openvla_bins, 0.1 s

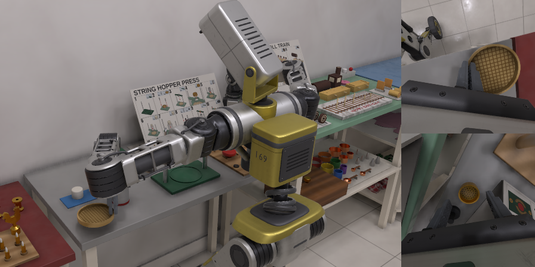R 140 -51 2054, -3 91 42, -12 41 -90, 72. L -267 234 1391, 3 98 18, -98 6 -19, 3. Base. Camera 854, 3 -91 -42

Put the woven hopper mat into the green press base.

128 128 128 128 128 128 168 142 119 135 128 117 123 0 128 128 128
